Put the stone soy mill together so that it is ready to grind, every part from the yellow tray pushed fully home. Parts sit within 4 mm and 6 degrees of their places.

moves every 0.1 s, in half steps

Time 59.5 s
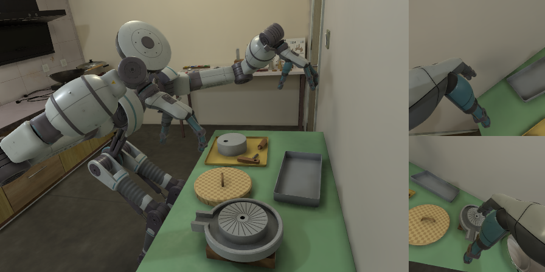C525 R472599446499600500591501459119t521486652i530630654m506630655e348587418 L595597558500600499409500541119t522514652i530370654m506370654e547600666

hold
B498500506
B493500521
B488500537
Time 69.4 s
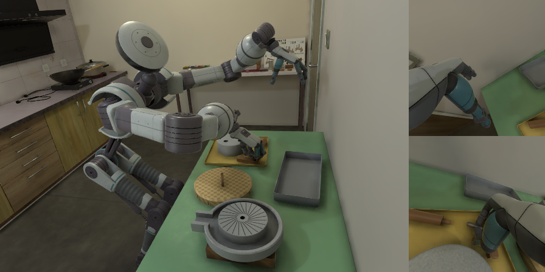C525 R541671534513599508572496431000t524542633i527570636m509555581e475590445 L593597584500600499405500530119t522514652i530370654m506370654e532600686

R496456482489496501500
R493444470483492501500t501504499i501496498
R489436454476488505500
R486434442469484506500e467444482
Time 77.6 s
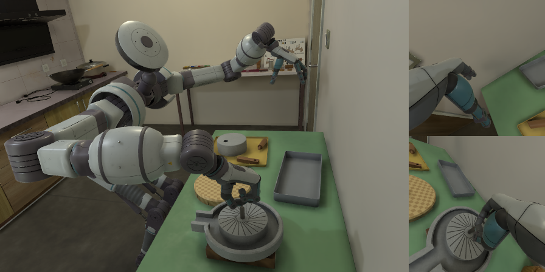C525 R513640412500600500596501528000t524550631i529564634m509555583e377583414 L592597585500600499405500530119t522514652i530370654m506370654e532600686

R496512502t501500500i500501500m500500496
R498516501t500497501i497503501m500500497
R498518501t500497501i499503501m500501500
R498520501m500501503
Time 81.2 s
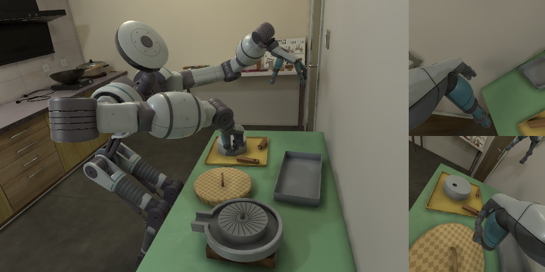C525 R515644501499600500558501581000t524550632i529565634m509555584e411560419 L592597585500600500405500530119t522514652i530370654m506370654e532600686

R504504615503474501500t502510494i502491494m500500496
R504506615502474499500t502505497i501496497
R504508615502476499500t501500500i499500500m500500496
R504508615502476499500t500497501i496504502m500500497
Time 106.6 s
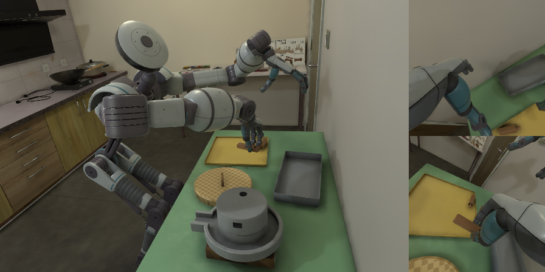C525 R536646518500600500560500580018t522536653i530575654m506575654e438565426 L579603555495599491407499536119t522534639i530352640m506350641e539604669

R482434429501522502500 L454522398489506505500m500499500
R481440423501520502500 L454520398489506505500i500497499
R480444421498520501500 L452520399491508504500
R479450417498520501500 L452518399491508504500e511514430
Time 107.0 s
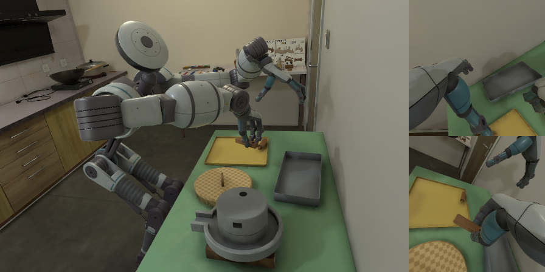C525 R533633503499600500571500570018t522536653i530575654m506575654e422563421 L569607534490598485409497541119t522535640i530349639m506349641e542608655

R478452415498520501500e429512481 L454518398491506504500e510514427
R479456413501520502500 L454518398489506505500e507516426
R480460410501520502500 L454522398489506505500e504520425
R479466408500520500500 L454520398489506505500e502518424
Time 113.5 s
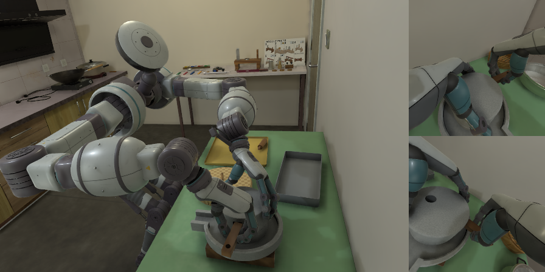C525 R505639387499600499596501472018t523537653i530576655m505574654e368594415 L513638413464582456423500564119t523533641i530361648m506363650e526598569

R495500489 Li500505502
Li500506502
hold
hold
R500500500500496500500
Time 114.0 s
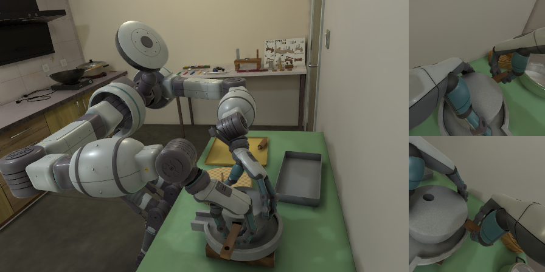C525 R504639386499600499596501472018t523537653i530576655m505574654e368594415 L512638413464582456423500564119t523532641i530362648m506363650e526598569

R500500500497492499500
R501500502496486495500t501521494
R501502506496482495500
R501502506498484496500
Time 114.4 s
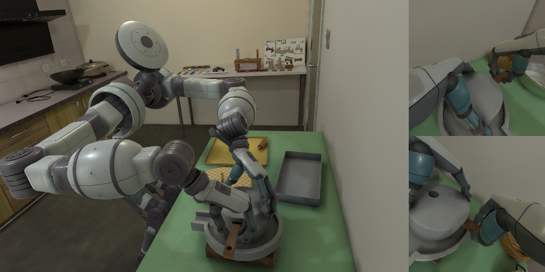C525 R504639386501600496598498482018t522537653i530576655m505574654e367595415 L512638413464582456423500564119t523532641i530362648m506363650e526598569

R504500509
R504500509
R503500512
R502500510
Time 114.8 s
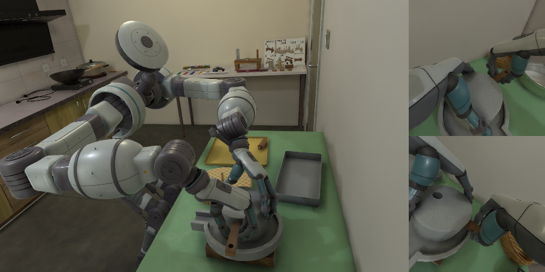C525 R505639388502600496599497484018t522537653i530576655m505574654e367595415 L512638413463582456423500564119t523532641i530362648m506363650e526598569

R502500510
R500500500 L500500500500500500500
hold
hold
hold
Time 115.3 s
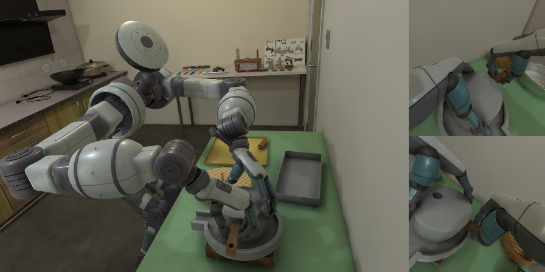C525 R505638388502600497599497484018t522537653i530576655m505574654e367595415 L512638413463582456423500564119t522533641i530362648m506363650e526598569

Lt500501500m500503501
hold
Rt502521493i500486495m501494498
Rt502525492i499484494m501493498
Ri499483494
R499500503m501492497
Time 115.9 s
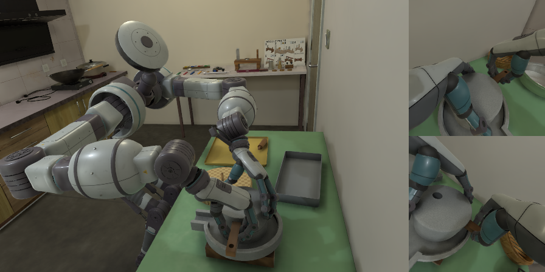C525 R505639388502600497599497484018t521537653i529576654m506574654e367595415 L513638413463582456423500564119t522534641i530362648m506363651e526598569

R499500503500502500500
R500500504
R502500508
R501500511 Lt501499500i500506502
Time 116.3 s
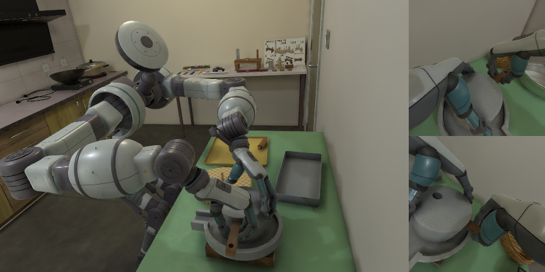C525 R505639389502600496598497483018t520537653i529576654m506574654e367595415 L512638413463582456423500564119t522534641i530362648m506364651e526598569

R502500513500500500500 Lt501496502i500508504m499504502
R502500514
R505500515 Lt501496502i500509503m500505501
R504502514 Lt502497502i500511504m500506501
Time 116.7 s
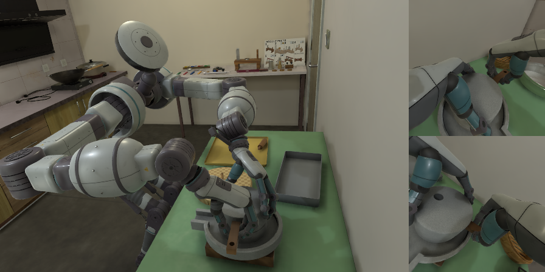C525 R505638390502600496598497482018t519537653i529576654m506575655e367595415 L512638413464582455423500564119t522531642i530362649m505364652e526598569

R504502514t506525492
Lt502496502i500512504m500506501
R499500498500500500500 L500500500500500500500
Lt502496501i500514504m500507501
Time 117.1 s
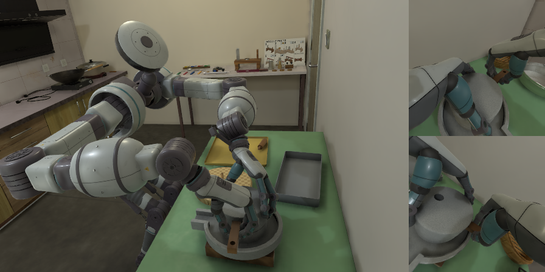C525 R505639390502600496598497482018t520537653i529576654m506575655e367595415 L513638414463582455423501564119t523528644i530362649m505364651e527598570

Lt502496501i500515505m500508501
hold
Lt500496501i499517505m500510501
hold
R499500503t506526491i500483494m500490496 Lt503497502i499511504m500506501
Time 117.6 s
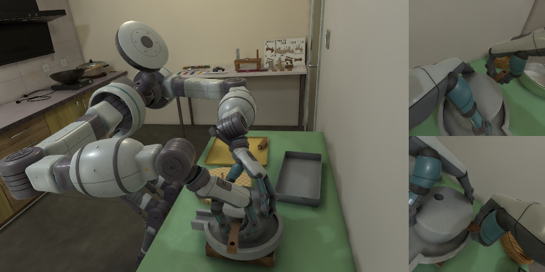C525 R505639390502600496598497482018t520537653i529576654m506575655e367595415 L512638414464582455423501564119t523526645i530362649m505364651e527598570

Rt506527491 L501494497t499500500i500502501m500501500
L499492498t498493503i500505502m500503501
R499502503500502500500 L498492496t499482506i500512504m501507501
R497502504500504500500 L500490496t501472508i500520506m501512502
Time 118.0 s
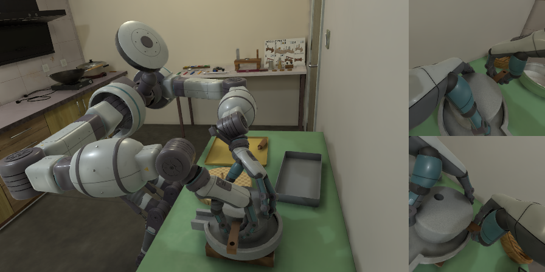C525 R505639390502600496598497481018t520537653i530576655m506575655e367595415 L512638413463582456423500564119t520526645i529361648m505362651e527598570

Lt503472508i500521506
R499500503503504501500
hold
R498500505500504500500 Lt505473508
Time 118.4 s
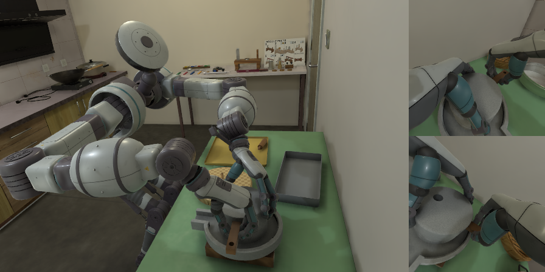C525 R505639390502600496598497479018t520537653i530576655m506575655e367595415 L512638413463582456423500564119t519525645i529362648m505363651e526598569

hold
R498500505500504500500t507527491 L499492498499500498500
R499500507
R501500511 Lt506473507m500512502
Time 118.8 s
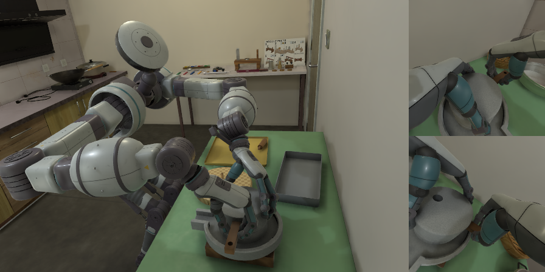C525 R505639390502600496597497477018t520537653i530576655m506575655e366596415 L512638413463582456424500565119t520525645i529362648m505363651e526598570

R503500516
R505500520
R506500522
R505502520
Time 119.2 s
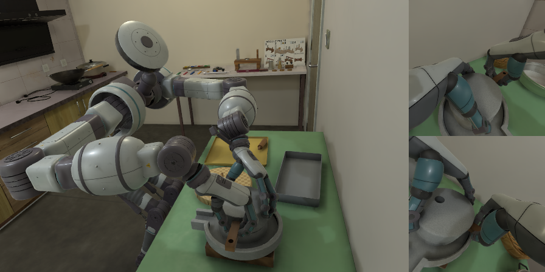C525 R506638392502600496597497476018t520537653i530576655m506575655e366595415 L512638414463582456424500565119t522524646i528362648m504363651e527598570

R504502518 L498492496
R502500514
R502500513t509527491i500482494
hold
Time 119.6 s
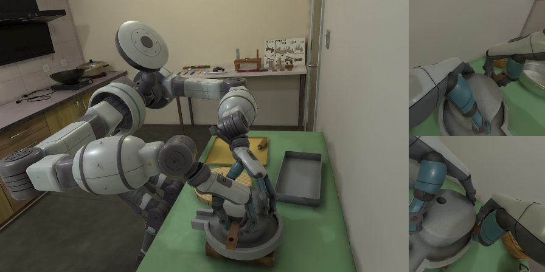C525 R506639393502600496597497476018t520537653i530576655m506575655e367595415 L512638414463582456424500565119t522524646i528362648m504363651e527598570

hold
R500500504t507523493i500485495m500492497 L500496500
R499502503500502500500t503510498i500493498m500497499 L499500503
R499502503t499500500i499500500m500501500 L499500503
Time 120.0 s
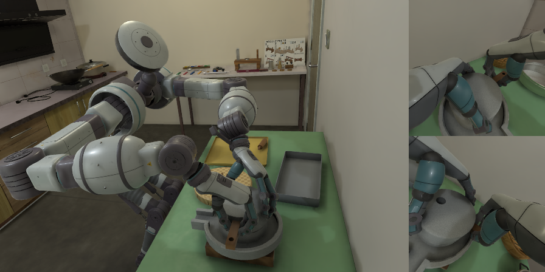C525 R506639393502600496597497476019t521536653i530576655m505575655e367595415 L512638414463582456424500565119t524523646i529361648m505363651e527598570

R498502501500500500500t499500500i500501500
R497502495503498501500t500500499i500501500m500501500 Lt501476506i499521506
R497500488503500501500t501500500i500501500
R495500480503502501500t500498500i500502500m500502500
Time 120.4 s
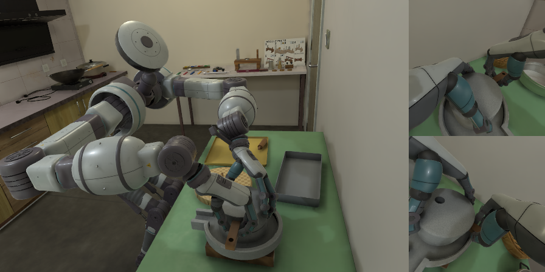C525 R505639392501600497597498476023t521535653i530578655m505577655e367595415 L512638414463582456424500565119t525524646i529361648m505362651e527598570

R492500473503504501500t500494500i500507499m500507499 Lt499476506m501513502
R490500469504504503500i500506499m500508499
R490498469504502503500t501503500i500496500m500497500
R493498477504502503500t501506500i500496500m500496500
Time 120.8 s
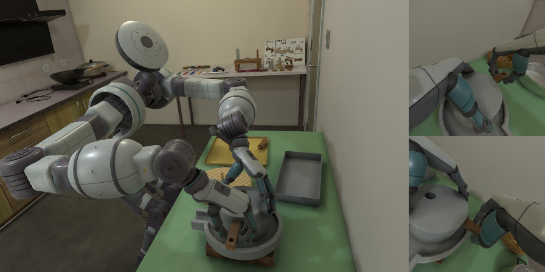C525 R503639386500600500597500474028t521533653i530581655m505581655e367595415 L512638414463582456424500565119t525523646i529361648m505363651e527598570

R495498485i500496500
R498498492t500505500i500499500m500496500 Lt498476506i500522506
R498500496500502500500m500495500
R500500500t500499500m501500500
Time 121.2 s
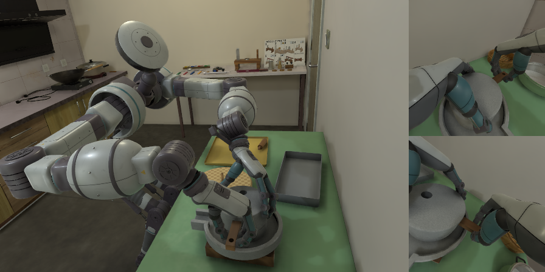C525 R503639385499600500596501473021t521536653i530579655m505577655e367594415 L512638414463582456423500564119t525523646i529361648m505363651e527598570

R500500500500500500500t501509497i500494498m501498498 Lt497477506
Rt502520494i500487496m501494497
Rt503527491i500483494m500491496
R501498502
R501498506t502526491i499483494m500491497
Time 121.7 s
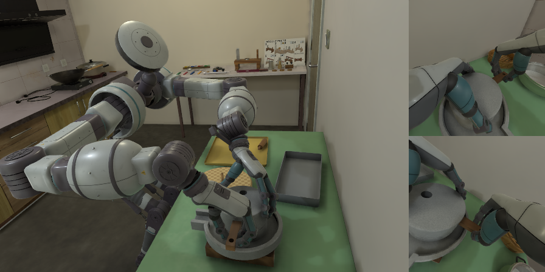C525 R503639385499600500596501473018t522539653i530577654m506577654e367594415 L512638414463582456423500564119t524524646i529362648m505363651e527598570

R502498510 Lt496477506
R504498514t503526491 L499498498
R506498517 L498500496
R506498522 L497500495
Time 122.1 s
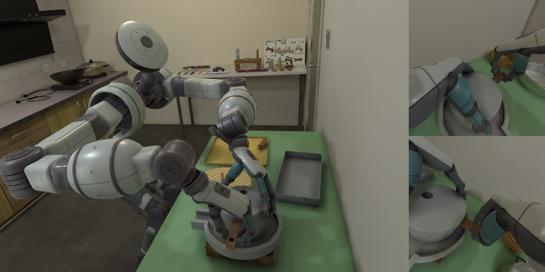C525 R503639386499600500596501472018t520539652i529577654m506577654e367594415 L512638414463582456423500564119t522524646i529362648m504363651e527598570

R506500522 L497502493
R506500522
R506500522 L497502493
R506502522
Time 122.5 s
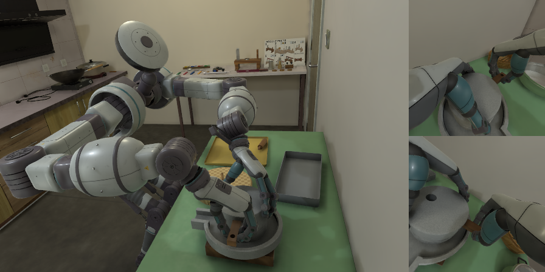C525 R504638388499600500596501472018t520539652i529577654m506577654e368594415 L512638414463582456423500564119t521525645i529362648m504363651e527598570

R505502520
R505502515 Lt501476506i501521506
R503500512
hold
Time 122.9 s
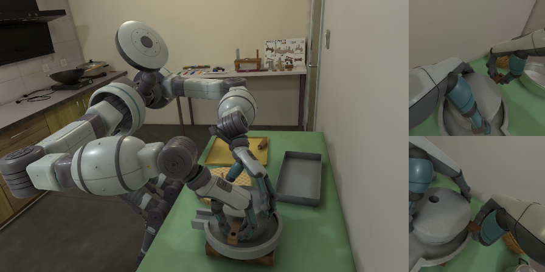C525 R505638390499600500596501472018t520539652i529577654m506577654e368594415 L512638414463582456423500564119t520524645i529362648m504363651e527598570

Rt506526491
hold
hold
R501500506 L497500499t502477506i501522506
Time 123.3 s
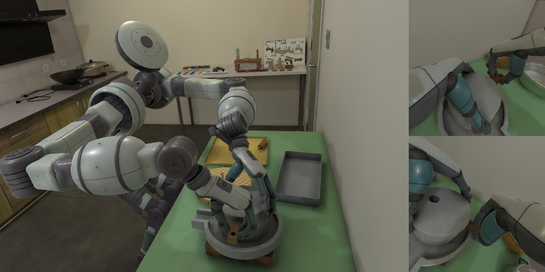C525 R505638390499600500596501472018t520539652i529577654m506577654e368594415 L512638414464582456423500564119t521524645i529362648m504363651e527598570

R499500503t505520494i500487496m500493497 L500500504t502483505i501516505m501510501
Rt501507498i500496499m500498499 L500500504499504498500t500495502i500506502m500503501
R499500503500502500500t499500500i500501500m500501500 Lt498501500i499500500m499500500
Rt499499500 Lt497501499m499500500
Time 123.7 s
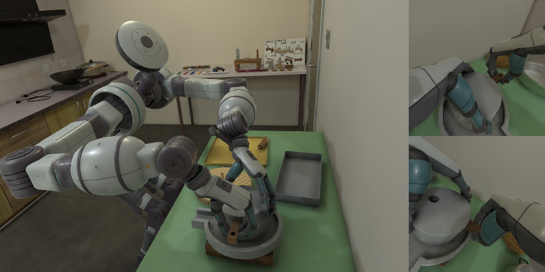C525 R505638390499600500596501472021t520537653i529578654m505578654e368594415 L512638414464582456424501565119t523525646i529359647m504361651e527599571

R498500501500500500500i500501500m500501500 L501496502500500500500t497502498i500501500m500500499
R498496501t500499500m500501500 L501492502t498501499i500501500m500500499
R500488500500498500500t500498500i500503500m500503500 L501486502t498502498i500498498m500498498
R500472500t500493500i500507500m500508500 L502478508500500500500t499506497i500494495m501493494e504482509
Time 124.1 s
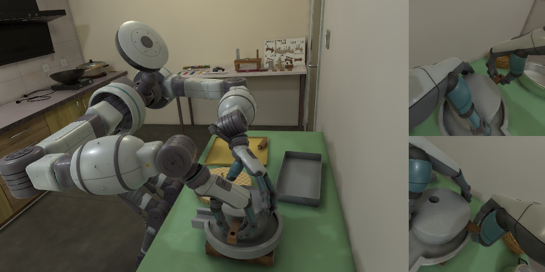C525 R504637390499600500596501473025t520535653i529581654m505580654e368594415 L512636414464582456424501565119t521528643i529358646m504359649e527598571

R498458496t501493500i500508500 L504472518t498511493i501489491m502488490
R494440492t501495500i500505500 L512470539504498498500t501508494i501491493m501489491
R490426485 L517474559505498497500t501499500i501502502m501504503
R487414477 L525480581506496495500t501489507i501509508m500511509e533472566
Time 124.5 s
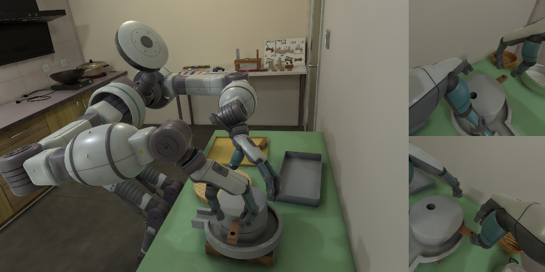C525 R503626388500600500596500473037t521529653i529587654m505587655e368592415 L515631422465583457423501564119t521537638i530350639m505350641e530594577

R484412470 L528490597508496494500t501487508i500512509m500512509e538474584
R478416457i501500500 L533496608511498495500t500490506i500511508m500510507e536474591
R471426447 L534498610511498495500t500495503i500511507m500510506e533476593
R463446436 L534502610511496495500i500511506m500511504e529478595
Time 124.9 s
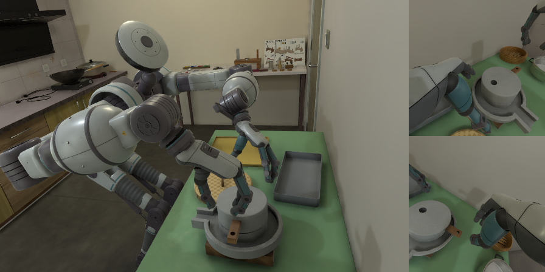C525 R498607378500600500596500473038t521529653i530587654m505587655e370588415 L522630446471587461421501561119t521523647i530365652m506367654e538588595

R460464430 L532504609511496495500t500498501i500512504m500511502e525482594
R464482433 L532504609511498495500t500495502i500511502m500511500e520482594
R469494444 L532504611511498495500t500491504i500510500m500511500e516480594
R476506458 L535508612511498495500t500490505i500505499m500511500e512482596
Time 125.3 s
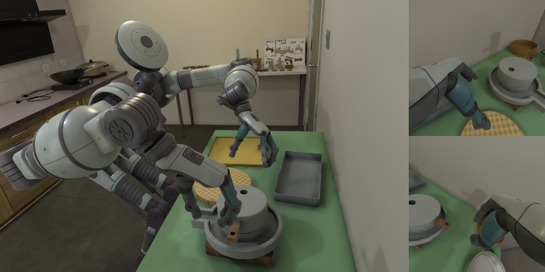C525 R491604365500600500596501473038t521529653i530587654m505587655e369588415 L529631469475591466419500559114t521516650i529383656m506381654e542585614

R485508472 L534508610513496494500t500490504m500511500
R494506487 L534510610513496494500t500491502i500504499m500511500
R498504496 L532512611511498495500t500492501i500507499m500511500e501490595
L534514610511498495500t500492500i500510499m500511500e497490597
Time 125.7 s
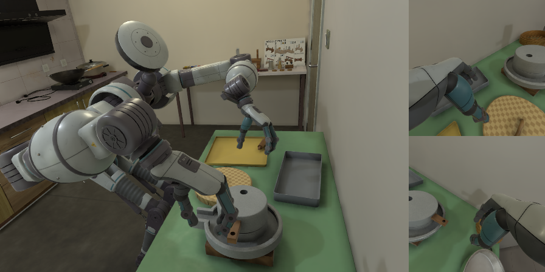C525 R489605363499600500596501473038t521529653i530587654m505587655e369589415 L536633491480594471418500557092t521505653i529390655m506395654e544583634

L532514611511496495500t500491500i500510500m500511500e493492592
L532516609511496495500t500490500i500510500m500511500e489492594
L532518609511498495500t500489500i500511500m500505500e485498591
L533520606511498495500t500489500i500511500m500505500e483502590
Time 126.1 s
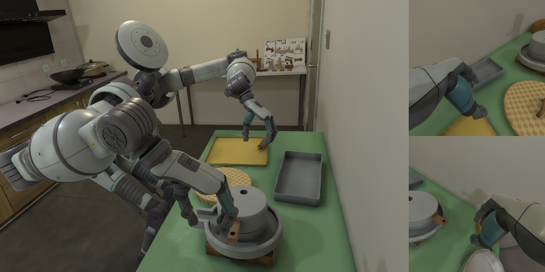C525 R489605363499600500596501473038t521529653i530587654m505587655e369588415 L543636514485596477416500555068t521492653i529403654m506406654e542582654

L533524606511496495500t500489500i500505500m500503500e479500592
L533528606510496493500t500489500i500505500e475500587
L533532606510496493500t500489500
L532534604511496495500t500498500m500501500
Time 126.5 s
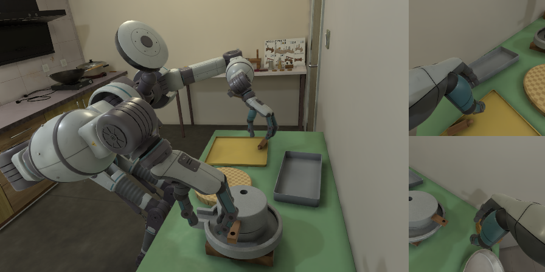C525 R489605363499600500596501473038t521529653i530587654m505587655e369588415 L550642536491598483415501552050t521479653i529409654m506409654e537583673

L531542603511496495500t501491499i500508499m500504499e469516579
L530548596511496495500t500499500i501500500m500500501e468514573
L529554590510496493500i500499500m500499500e469522566
L523556577510498493500t500499500i500496500e473522555
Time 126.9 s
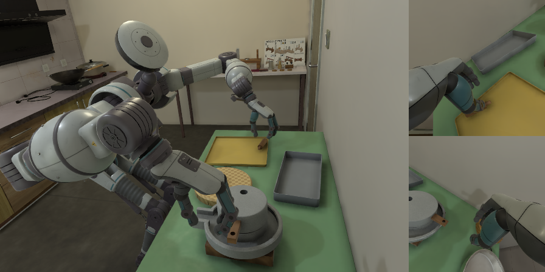C525 R489605363499600500596501473038t521529653i530587654m505587655e369588415 L555651554494599489414501550046t521477653i530411654m506410655e530587689

L519554564509498496500t500498500i500498500e478522546
L514538544505498497500e483514530
L509528529504498498500
L504512514
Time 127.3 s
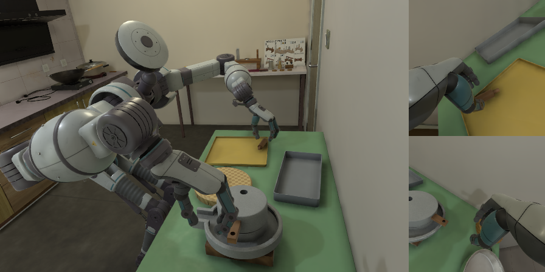C525 R489605363499600500596501473038t521529653i530587654m505587655e369588415 L558660565497600493413501549045t522475653i530409654m506409654e526591696

hold
hold
hold
L496508502t500497500i500502500m500503500
L493514503503498501500t500496500i500504500m500504500
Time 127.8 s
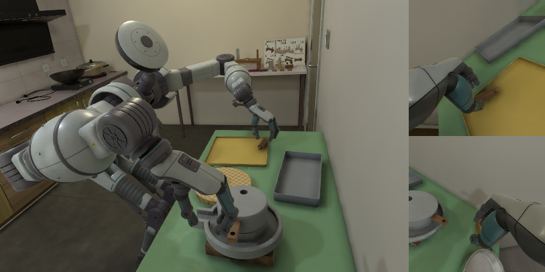C525 R489605363499600500596501473038t521529653i530587654m505587655e369588415 L558661565497600493413501549044t522474653i530410654m506410654e526591697

L491520504
L493518503t500497500i500501500m500501500
L490516507t499500500
L485510510t500498500i500501500m500501500
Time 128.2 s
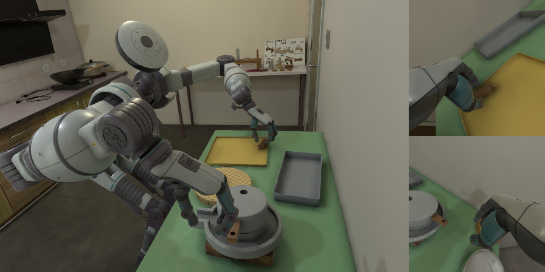C525 R489605363499600500596501473038t521529653i530587654m505587655e369588415 L556664566497600494412500548038t522471653i530413654m506413654e526593697

L481508511t500493499i500505500m500502500
L480508509t500501500i500499500m500499500
L483512510t500502500i500499500m500500501
L483512510m500499500e494500507
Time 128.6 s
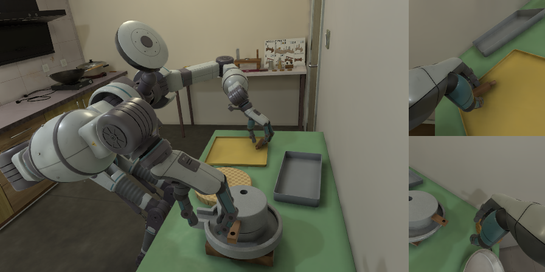C525 R489605363499600500596501473038t521529653i530587654m505587655e369588415 L553666568497600494412500548036t521469653i530413654m506413654e524595699

L483510510
L482506509t500499500m500502500
L486506507t500495500i500504500m500505500
L489506505
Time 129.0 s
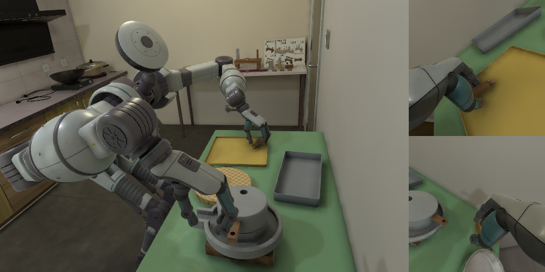C525 R489605363499600500596501473038t521529653i530587654m505587655e369589415 L549668570497600494412500548034t522469653i530414654m506415654e523595701

Lt500496500m500505500
Lt500497500i500504500m500504500
Lt500497500m500504500
Lt500497500i500504500m500504500
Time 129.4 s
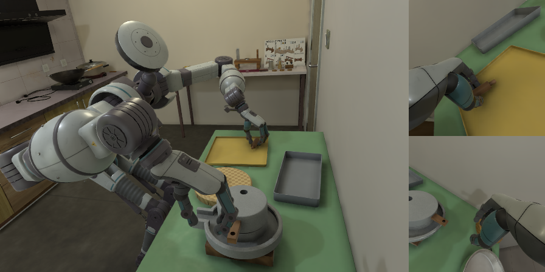C525 R489605363499600500596501473038t521529653i530587654m505587655e369589415 L548668571497600494413500548026t522465653i530418654m506420654e523595701

Lt500496500i500504500m500504500
Lt500501500i500504500m500504500
Lt500497499i500501500m500499500
Lt501490497i500504498m500501499
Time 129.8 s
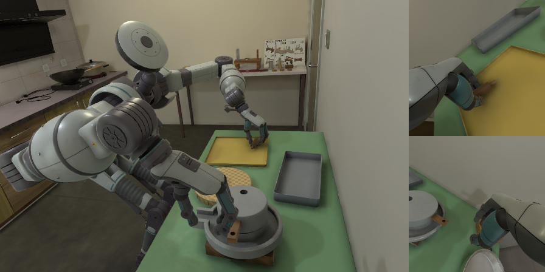C525 R489605363499600500596501473038t521529653i530587654m505587655e369589415 L548668571497600494412500548023t522465653i530421655m506423654e523595701

Lt501483496i500507498m500502499
L500500500t501483496i500508498m500504499
L502494499i500509497
L501484497i500510497m500506498
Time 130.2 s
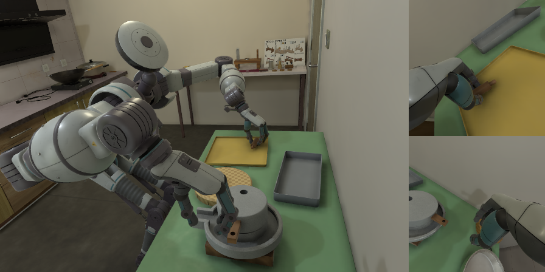C525 R489605363499600500596501473038t521529653i530587654m505587655e369589415 L549667570497600494412500548020t521462653i530421654m506422654e523595701

L498470492499502498500
L493454481501508493500e506476490
L490440469502512486500e513466476
L486428451503518479500e521462461
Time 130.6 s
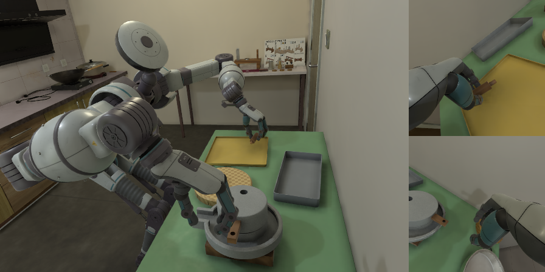C525 R489605363499600500596501473038t521529653i530587654m505587655e369589415 L547657566503600495416506554020t521462653i530421654m505423654e524591699

L481422436504520476500e529462453
L476422425503524474500e531458439
L475426419502524472500e532454427
L472434414502524472500
